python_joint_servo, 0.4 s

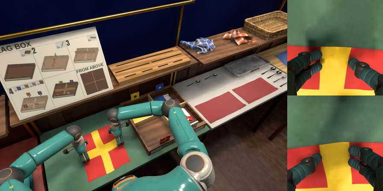R joints 90 43 -82 87 85 -75 -117, 509 -97 804, -1 1 -100, -100 -1 1, 44, tips 0 -31 146, 12 30 147, -12 30 146. L joints 89 45 -81 90 83 -76 -115, 506 110 805, 1 0 -100, 100 2 1, 44, tips 0 31 145, 12 -30 147, -12 -30 147. Torso joints 452. Base. Camera -77 63 1795, 61 -35 -71, -48 -88 2
right.servo_j([1.577, 0.748, -1.435, 1.511, 1.477, -1.318, -2.044])
right.gripper.move(0.044)
right.move_thumb(0.000, -0.031, 0.146)
right.move_index(0.012, 0.030, 0.147)
right.move_middle(-0.012, 0.030, 0.146)
left.servo_j([1.556, 0.789, -1.419, 1.564, 1.443, -1.319, -2.003])
left.gripper.move(0.044)
left.move_thumb(0.000, 0.031, 0.145)
left.move_index(0.012, -0.030, 0.147)
left.move_middle(-0.012, -0.030, 0.147)
torso.move(0.452)
base.move(0.000, 0.000, 0.000)

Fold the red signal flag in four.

right.servo_j([1.573, 0.749, -1.435, 1.514, 1.473, -1.311, -2.048])
right.move_index(0.012, 0.031, 0.147)
right.move_middle(-0.012, 0.031, 0.147)
left.servo_j([1.552, 0.785, -1.422, 1.561, 1.439, -1.312, -2.002])
left.move_index(0.012, -0.030, 0.146)
